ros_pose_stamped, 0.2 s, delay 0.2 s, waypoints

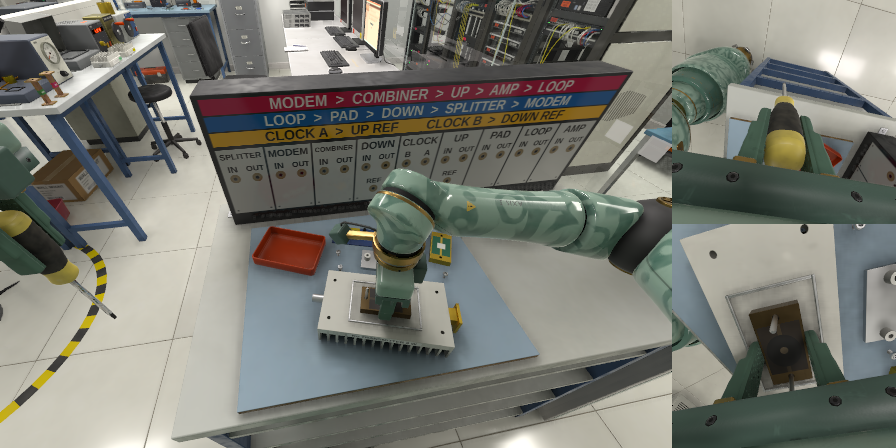R 395 -125 72, -1 0 -100, 97 -26 -1, 44. L 394 291 265, 0 0 -100, 100 4 0, 29. Base. Head -7 44. Camera 161 -10 492, 71 -9 -70, -12 -99 0
right_pose: {position: {x: 0.3949, y: -0.1249, z: 0.0724}, orientation: {x: -0.794, y: -0.608, z: 0.004, w: 0.002}}
right_gripper: {position: 0.0443}
left_pose: {position: {x: 0.3937, y: 0.2906, z: 0.2645}, orientation: {x: -0.694, y: -0.720, z: 0.002, w: 0.001}}
left_gripper: {position: 0.0287}
base: {forward: 0.0000, left: 0.0000, turn_left: 0.000}
head: {pan: -0.124, tilt: 0.770}

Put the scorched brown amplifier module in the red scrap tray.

right_pose: {position: {x: 0.3947, y: -0.1247, z: 0.1014}, orientation: {x: -0.791, y: -0.611, z: 0.002, w: 0.002}}
right_gripper: {position: 0.0343}
left_pose: {position: {x: 0.3935, y: 0.2905, z: 0.2651}, orientation: {x: -0.691, y: -0.723, z: 0.001, w: 0.002}}
left_gripper: {position: 0.0000}
base: {forward: 0.0000, left: 0.0008, turn_left: 0.000}
